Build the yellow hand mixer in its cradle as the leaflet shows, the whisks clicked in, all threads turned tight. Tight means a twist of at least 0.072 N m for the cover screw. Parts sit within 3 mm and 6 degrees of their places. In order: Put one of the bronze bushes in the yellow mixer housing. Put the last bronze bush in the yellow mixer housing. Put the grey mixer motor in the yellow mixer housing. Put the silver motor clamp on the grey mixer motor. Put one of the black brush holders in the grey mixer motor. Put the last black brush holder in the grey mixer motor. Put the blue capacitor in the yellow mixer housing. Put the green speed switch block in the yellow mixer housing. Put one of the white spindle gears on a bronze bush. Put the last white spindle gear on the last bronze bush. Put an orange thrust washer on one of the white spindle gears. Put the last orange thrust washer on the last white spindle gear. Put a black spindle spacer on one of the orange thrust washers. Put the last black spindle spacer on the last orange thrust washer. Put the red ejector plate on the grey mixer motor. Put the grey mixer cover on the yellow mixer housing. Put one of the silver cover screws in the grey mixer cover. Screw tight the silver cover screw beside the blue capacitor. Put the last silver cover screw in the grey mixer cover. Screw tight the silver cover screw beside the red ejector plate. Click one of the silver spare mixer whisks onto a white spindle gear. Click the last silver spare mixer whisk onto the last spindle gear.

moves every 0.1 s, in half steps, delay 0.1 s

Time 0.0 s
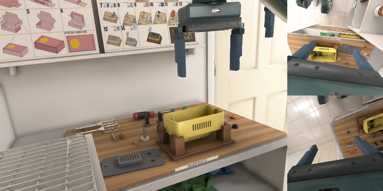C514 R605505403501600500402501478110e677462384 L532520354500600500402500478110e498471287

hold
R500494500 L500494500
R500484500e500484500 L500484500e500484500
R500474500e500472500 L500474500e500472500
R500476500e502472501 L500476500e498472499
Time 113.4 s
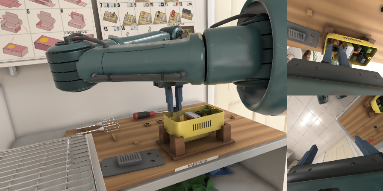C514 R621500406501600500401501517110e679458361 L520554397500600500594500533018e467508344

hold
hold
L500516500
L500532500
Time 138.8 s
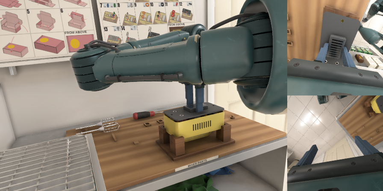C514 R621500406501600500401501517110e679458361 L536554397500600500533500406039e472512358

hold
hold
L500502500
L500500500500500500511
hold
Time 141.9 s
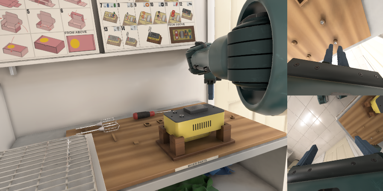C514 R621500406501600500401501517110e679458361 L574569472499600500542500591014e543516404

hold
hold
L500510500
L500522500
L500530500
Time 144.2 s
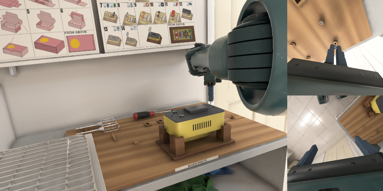C514 R621500406501600500401501517110e679458361 L574569472499600501545500589007e542516404

L476430432500528500500
L471440413498530499500
L468452398498532499500
L466462389498534499500e402492464
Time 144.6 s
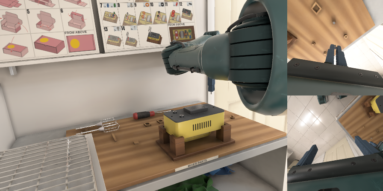C514 R621500406501600500401501517110e679458361 L570555458499600502562499579007e521514401

L463472383497534501500e403484456
L462482381497534501500e413482454
L463488379496536500500e423494451
L463494379496536500500
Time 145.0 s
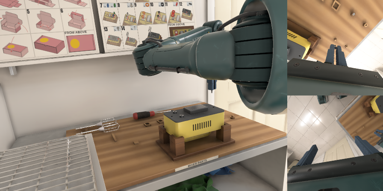C514 R621500406501600500401501517110e679458361 L562549434499600502579499561007e501511392

L466500389498532499500
L470506404498528499500
L478510426498522499500
L486514451498516499500
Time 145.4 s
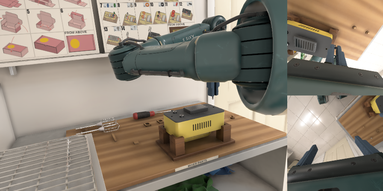C514 R621500406501600500401501517110e679458361 L554548410500600502592500540007e487511380

L493512475
hold
L501500498
hold
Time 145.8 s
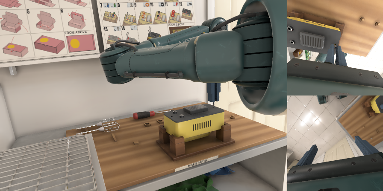C514 R621500406501600500401501517110e679458361 L552550403500600501594500534007e483512377

L500500500
L499506502
L499512502
L500514500
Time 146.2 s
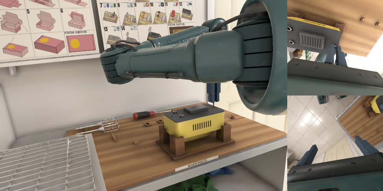C514 R621500406501600500401501517110e679458361 L552551403500600501594500534007e483512377

L500514500
L500510500
hold
hold
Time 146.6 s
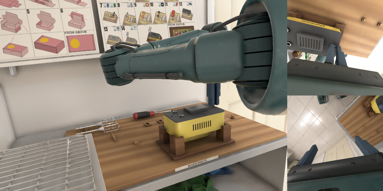C514 R621500406501600500401501517110e679458361 L552553403500600501594500534007e483513376

L500504500
L500508500
L500506500499500502500
hold
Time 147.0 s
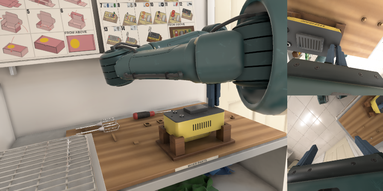C514 R621500406501600500401501517110e679458361 L552554403500600501594500534007e483514376

hold
L500502500500546500500
L498500499500592500500
L498500499500610500500
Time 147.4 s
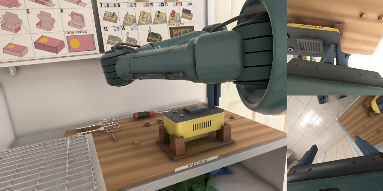C514 R621500406501600500401501517110e679458361 L552554403499600501599500512007e483514376

L498500499500610500500e497496497
L499500502500608500500
L499500502500610500500
L499500502500610500500
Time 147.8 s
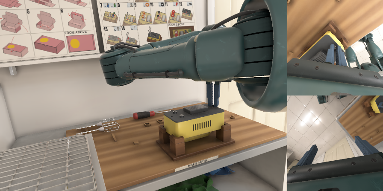C514 R621500406501600500401501517110e680457361 L552554403500600501576501435007e483513376

L499500502500610500500
L499500502500610500500
L499500502500610500500
L499500502500610500500e496496498
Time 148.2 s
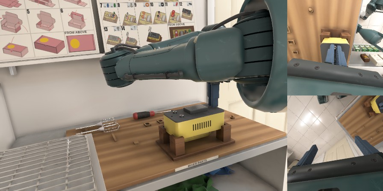C514 R621500406501600500401501517110e680457361 L552554403500600501504501400007e483514376

L499500502500610500500
L499500502500612500500
L501500503500610500500
L501500503500608500500
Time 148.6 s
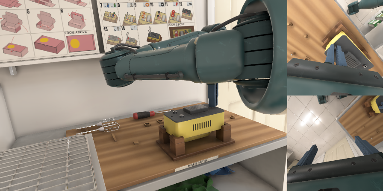C514 R621500406501600500401501517110e679458361 L552554403500600501429500429007e483514376

L502500501500610500500
L502500501500610500500e501496503
L502500501500612500500
L502500501500610500500
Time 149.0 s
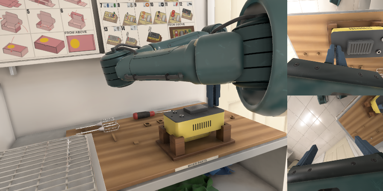C514 R621500406501600500401501517110e679458361 L552554403500600500400500503007e483514376

L502500501500610500500
L502500501500610500500
L502500501500602500500e500496500
L500500500500564500500
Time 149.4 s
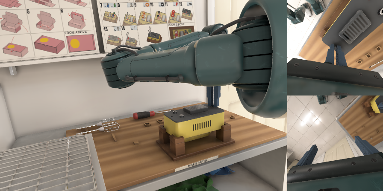C514 R621500406501600500401501517110e679459361 L552554403499600500434499575007e484515377

hold
hold
hold
L500500500500500500510
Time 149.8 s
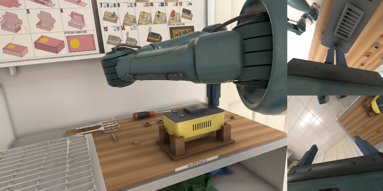C514 R621500406501600500401501517110e679458361 L553554403499600500450499586007e484514377

L500500500500500500506
L500502500500492500500
L500500500500450500500
L500500500500406500500
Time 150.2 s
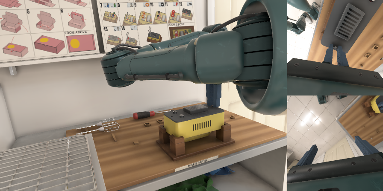C514 R621500406501600500401501517110e679458361 L553554403499600500444499583013e484514377

L500500500500384500500
L499500502500380500500
L499500502501380498500
L498500499501380498500e494494493
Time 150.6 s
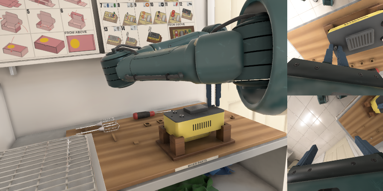C514 R621500406501600500401501517110e679458361 L552554404500600500401500513013e484515377

L498500499500380500500
L500500500500380500500
L500500500500382500500
L498498499500382500500
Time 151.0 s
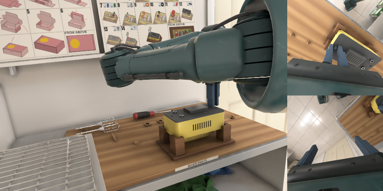C514 R621500406501600500401501517110e680457361 L552554404500600501428501431013e483514376

L498500499500378500500
L501500498500380500500e496494498
L501500498500382500500
L501500498500380500500
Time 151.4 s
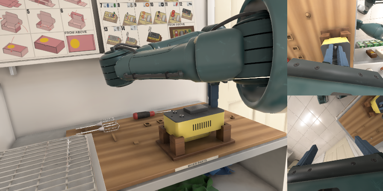C514 R621500406501600500401501517110e680457361 L552554403500600501509501400013e483514376

L501500498500380500500
L501500498500380500500
L500500500500380500500
L500500500500380500500e498494499
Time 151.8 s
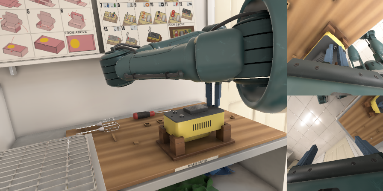C514 R621500406501600500401501517110e680457361 L552554403499600501583501445013e483514376

L502500501500380500500
L503500499500378500500
L502500501500380500500
L500500500500382500500
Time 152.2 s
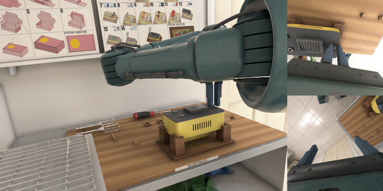C514 R621500406501600500401501517110e680457361 L553554403499600501595500531013e483514376

L500500500500380500500e498494499
L500500500500378500500
L502500501500380500500
L501500503500390500487
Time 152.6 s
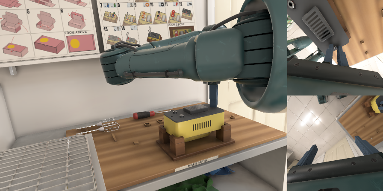C514 R621500406501600500401501517110e680457361 L553554403500600501535500594013e483513376

L499500502500430500500
L500500500500474500500
hold
L500500500500508500500
